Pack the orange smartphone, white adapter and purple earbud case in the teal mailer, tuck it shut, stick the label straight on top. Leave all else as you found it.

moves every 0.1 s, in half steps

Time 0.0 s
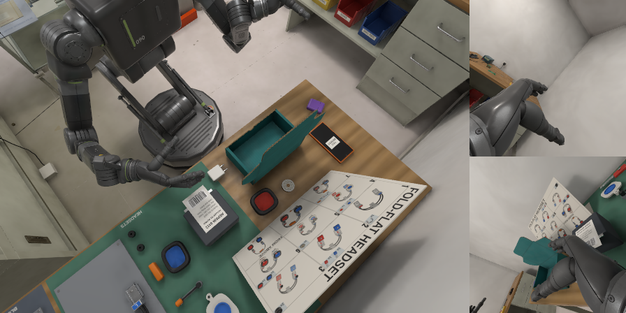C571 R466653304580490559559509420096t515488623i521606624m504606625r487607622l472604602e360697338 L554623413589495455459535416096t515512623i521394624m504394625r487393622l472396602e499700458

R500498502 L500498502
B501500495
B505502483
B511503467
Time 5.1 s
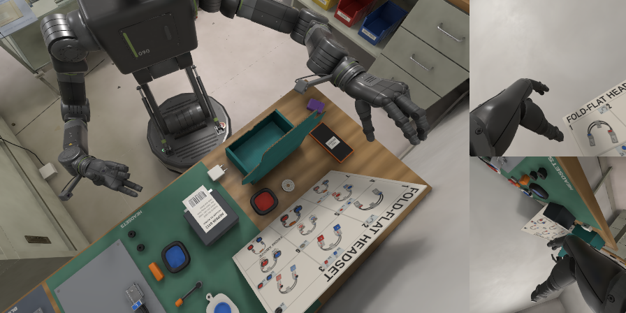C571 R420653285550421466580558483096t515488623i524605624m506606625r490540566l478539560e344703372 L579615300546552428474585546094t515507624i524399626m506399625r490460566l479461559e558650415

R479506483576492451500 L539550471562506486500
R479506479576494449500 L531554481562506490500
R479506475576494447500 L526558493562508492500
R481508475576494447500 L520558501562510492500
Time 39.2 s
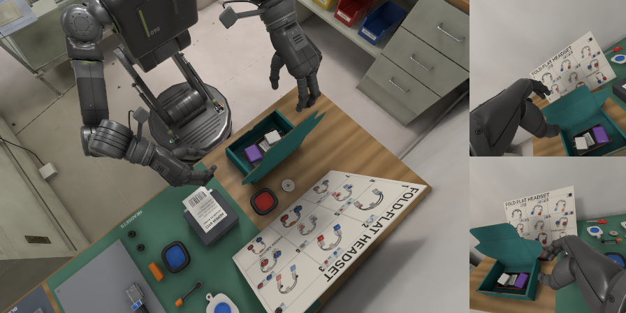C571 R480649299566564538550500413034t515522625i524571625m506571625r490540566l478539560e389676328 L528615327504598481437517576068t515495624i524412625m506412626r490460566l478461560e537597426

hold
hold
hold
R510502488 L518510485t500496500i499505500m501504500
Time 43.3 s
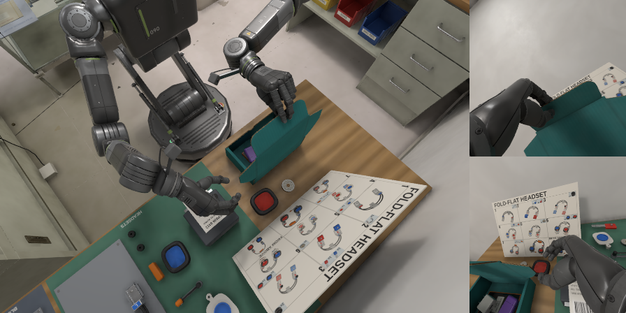C571 R495655282566564538550500413034t515522625i524571625m506571625r490540566l478539560e402671326 L529637325549547427469588536000t515461623i524447626m506448626r490460560l479460554e547623431

L494540510471498473500i497512496m499508496r500499497l500499498e493548482
L496544506471498473500e491552480
L498548504471498475500t500492498m499509495l500499498e487554478
L502552500473500477500i497509496r500499499e483554477
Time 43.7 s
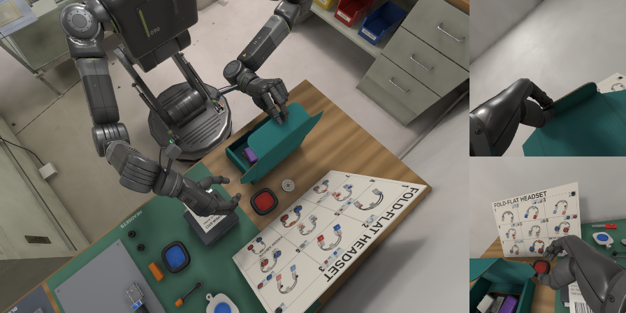C571 R495655282566564538550500413034t515522625i524571625m506571625r490540566l478539560e402671326 L528643327556521420486598515000t515462624i524449626m506449626r490459557l478459552e546633427

L506552496475500477500t501489497e481552477
L506542496481498483500e483540481
Lt502486495i498506498m500506497r499499499
L504514498
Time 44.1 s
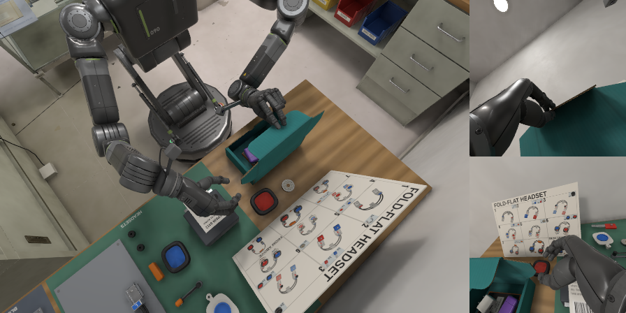C571 R495655282566564538550500413034t515522625i524571625m506571625r490540566l478539560e402671326 L528649326557502418498600501000t514465625i524450625m505449625r490458556l478458551e543640424

hold
hold
L502498502t501490497i499506497m500506497
L498486504t500497499i500502499m500502499
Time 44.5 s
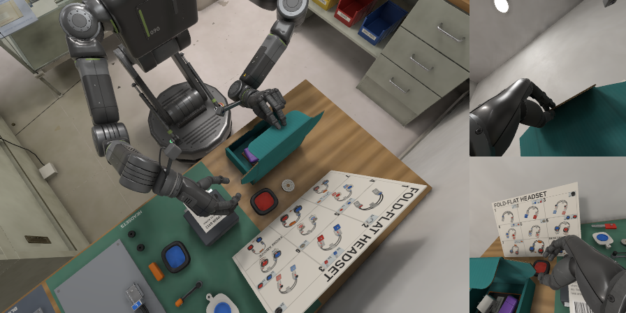C571 R495655282566564538550500413034t515522625i524571625m506571625r490540566l478539560e402671326 L528649326557502418498600501000t515464624i524449626m506448625r490458556l478458551e543640424

L496476506504500502500t500501500i500499500m500499500
L496470508506500502500t500501500i500497501m500498500
L494464512506498504500t500502500i500496501m500497500
L490458514506498504500t500502500i500496501m500497500e506470508
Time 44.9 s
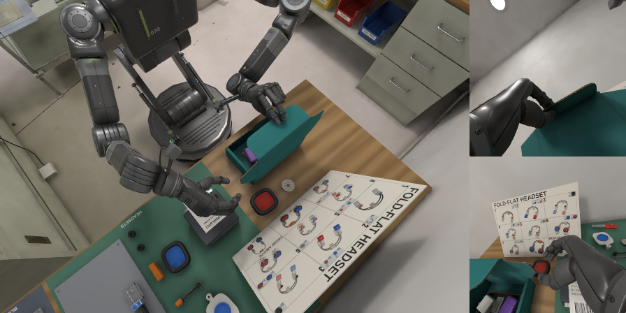C571 R495655282566564538550500413034t515522625i524571625m506571625r490540566l478539560e402671326 L527643328557506418496600504003t515465624i524448626m506447625r490458556l478458551e545637426

L487448520506498506500t500506500i501492500m500492501r500501502l500501501e508464510
L485436527504498510500t500510500i501484498m500488500r501503503l500500503e508460512
L499414526503492520500t501513500i499484498m500485500r500501506l500501504e508458514
L515388524499486530500t501509500i499486499r500501504l501503504e504452512
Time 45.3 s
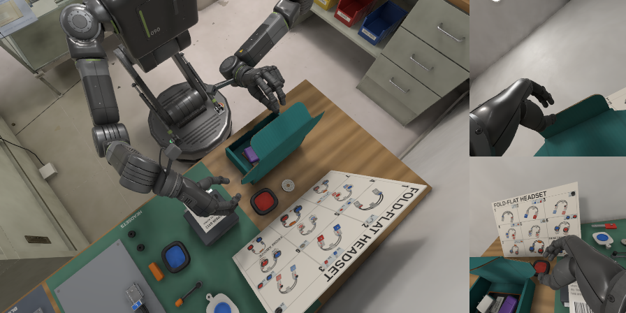C571 R495655282566564538550500413034t515522625i524571625m506571625r490540566l478539560e402671326 L525631332558513420488599507025t515475625i524436625m506435625r490460559l478459554e546628428

L531378519499480540500t500503500i500492501r500500503l501502505e500452506
R500498502 L537378517500480548500r500500502e494452500
L538394513502484556500t500499500r500500502e494456500
L536414509504492560500r500500502l500500502
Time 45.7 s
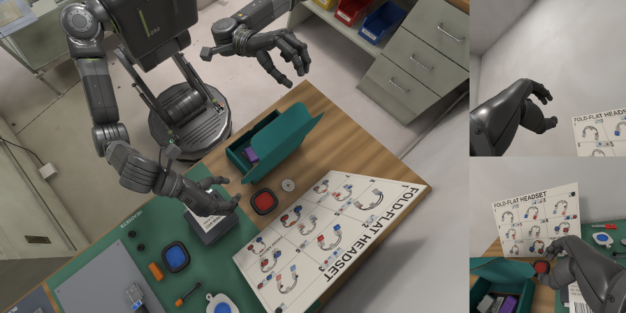C571 R495655282566564538550500413034t515522625i524571625m506571625r490540566l478539560e402671326 L532608335560533427456590504035t515478625i524428626m506429625r490460563l479461558e546618429

L536440507508500564500r500500502
L534458505510508566500r500500502
L532478503510514568500r500500502e506496514
L530494499510518572500e508506514
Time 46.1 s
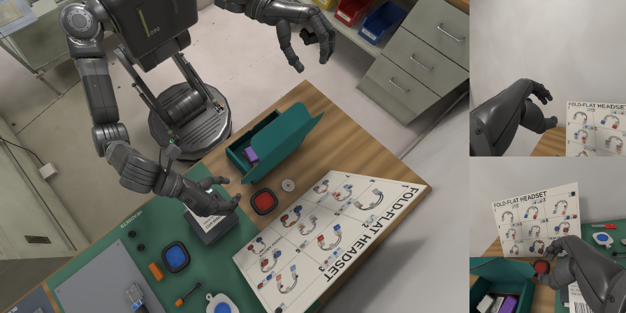C571 R495655282566564538550500413034t515522625i524571625m506571625r490540566l478539560e402671326 L538600336535561429420559512035t515478624i524428626m506429625r490460565l478461560e546616431

L532510499511522574500e511516516
L538528501513526576500
L550556508510532572500
L563586514508534562500
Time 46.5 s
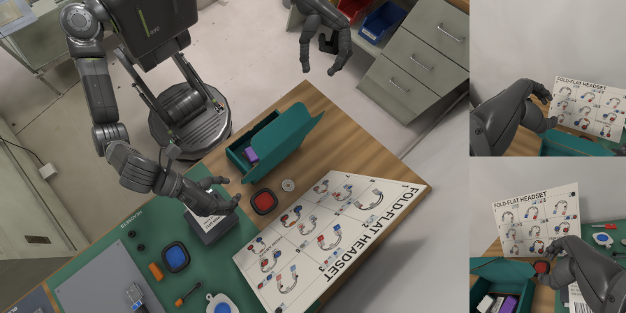C571 R495655282566564538550500413034t515522625i524571625m506571625r490540566l478539560e402671326 L544606336486573433406511531035t515478624i524428626m506429625r490460566l478461560e549622436

L571606522501532542500
L571616526497530524500
L567620530494526506500e515582574
L563620530492522496500e508574570
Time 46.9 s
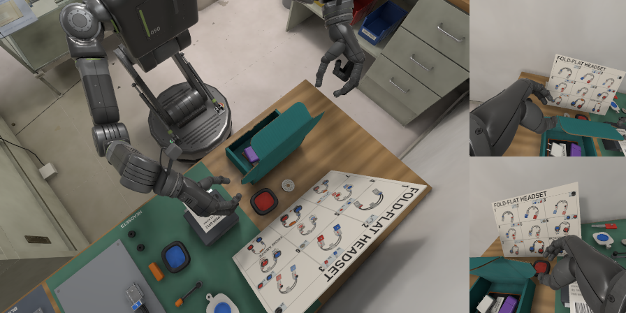C571 R495655282566565538550500413034t515522625i524571625m506571625r490540566l478539560e402671326 L558629340457567439414492551035t515478624i524428626m506429625r490460566l478461560e554639449

L559618526490520494500e502566560
L553608520490520494500
L534582511492516494500
L514556504496510496500
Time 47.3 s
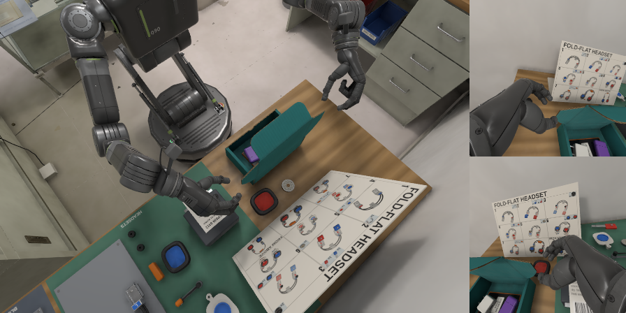C571 R495655282566565538550500413034t515522625i524571625m506571625r490540566l478539560e402671326 L568651345452564441422499562035t515478624i524428626m506429625r490460566l478461560e553652459

L502528498
hold
L498498500
L498498502
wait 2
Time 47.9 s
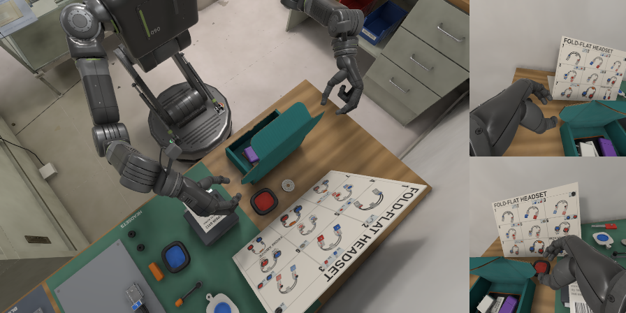C571 R495655282566565538550500413034t515522625i524571625m506571625r490540566l478539560e402671326 L569655344451564441423500564035t515478624i524428626m506429625r490460566l478461560e553653460

hold
L496496500
hold
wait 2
R510498512t500506500i500495500m500495500 L486498492t500495500i500506500m500505500
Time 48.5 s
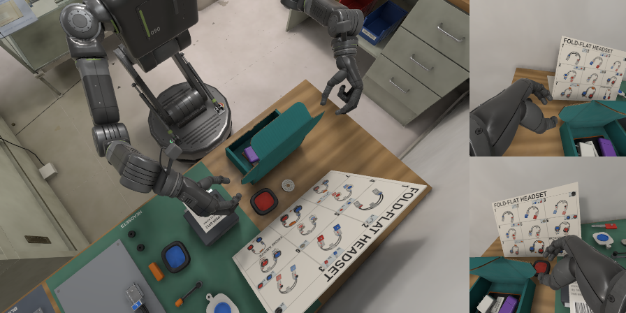C571 R495655282566565538550500413034t515522625i524571625m506571625r490540566l478539560e402671326 L568655344451564441423500564035t515478624i524428626m506429625r490460566l478461560e553653459

R521498523 L471498483
R529498531t500506500i500495500m500495500 L463498477t500495500i500506500m500505500
R529498533t500505500i500494500m500495500 L463496475t500495500i500506500m500505500
R529498531t500505500i500495500m500495500 L465496477t500496500i500506500m500505500
